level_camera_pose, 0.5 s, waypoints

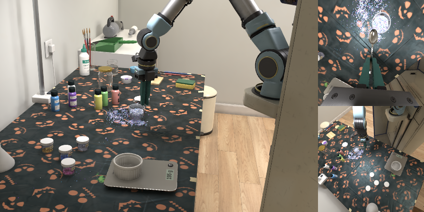R -32 539 1344, -2 100 0, 88 2 48, 7. Camera 663, 2 38 92, 100 -5 0
R492635586498600500588502548007

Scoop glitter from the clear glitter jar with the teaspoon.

R487633598500600494597501522000
